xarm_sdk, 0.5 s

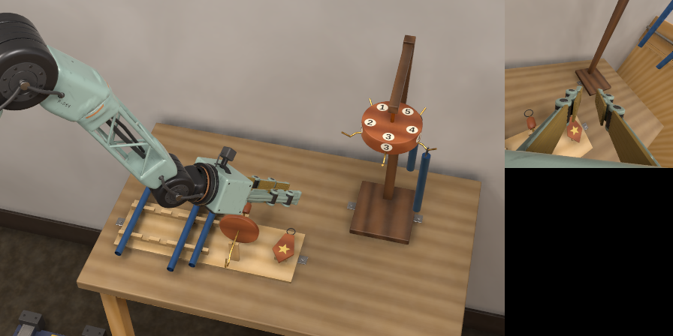R 760 -748 935, 56 -58 -59, -58 -78 21, 32. Camera -459 -1065 2414, 64 21 -74, 27 -96 -3
arm.set_servo_cartesian([760.5, -748.1, 935.1, 159.9, -51.4, -20.7])
arm.set_gripper_position(156)

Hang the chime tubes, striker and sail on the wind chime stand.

arm.set_servo_cartesian([755.5, -648.4, 903.2, 165.5, -33.6, -11.3])
